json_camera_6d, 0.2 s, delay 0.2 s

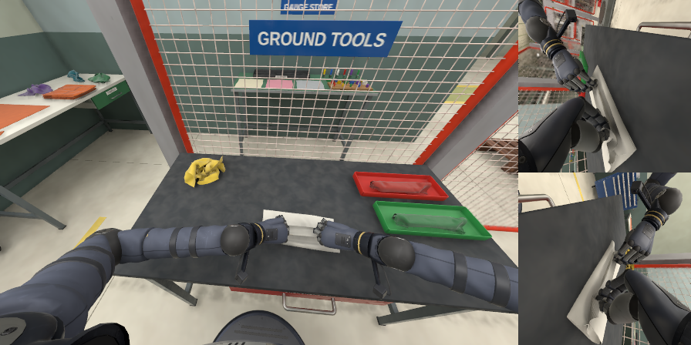R 225 212 600, 4 9 100, -99 -9 5, 0, tips 16 47 122, 25 55 126, 4 54 125, -13 47 122, -27 49 109. L 57 202 611, 7 9 99, -100 -5 8, 0, tips 12 -46 122, 18 -56 126, 3 -56 125, -13 -49 122, -28 -51 109. Base. Head 5 45. Camera 1448, 0 -71 -71
{"right": {"position": [0.225, 0.212, 0.600], "rotation": [-0.090, 0.992, -0.085, -0.995, -0.085, 0.052], "gripper": 0.000, "thumb": [0.016, 0.047, 0.122], "index": [0.025, 0.055, 0.126], "middle": [0.004, 0.054, 0.125], "ring": [-0.013, 0.047, 0.122], "little": [-0.027, 0.049, 0.109]}, "left": {"position": [0.057, 0.202, 0.611], "rotation": [-0.054, 0.995, -0.082, -0.996, -0.047, 0.077], "gripper": 0.000, "thumb": [0.012, -0.046, 0.122], "index": [0.018, -0.056, 0.126], "middle": [0.003, -0.056, 0.125], "ring": [-0.013, -0.049, 0.122], "little": [-0.028, -0.051, 0.109]}, "base": [0.000, 0.000, 0.000], "head": [0.086, 0.786]}

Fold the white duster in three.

{"right": {"position": [0.226, 0.214, 0.602], "rotation": [-0.090, 0.992, -0.088, -0.995, -0.085, 0.054], "gripper": 0.000, "thumb": [0.018, 0.065, 0.111], "index": [0.020, 0.039, 0.119], "middle": [0.004, 0.047, 0.122], "ring": [-0.013, 0.051, 0.123], "little": [-0.028, 0.052, 0.110]}, "left": {"position": [0.056, 0.203, 0.612], "rotation": [-0.053, 0.995, -0.083, -0.996, -0.047, 0.076], "gripper": 0.000, "thumb": [0.018, -0.065, 0.111], "index": [0.020, -0.040, 0.119], "middle": [0.004, -0.049, 0.121], "ring": [-0.013, -0.052, 0.122], "little": [-0.029, -0.054, 0.110]}, "base": [0.000, 0.000, 0.000], "head": [0.086, 0.786]}
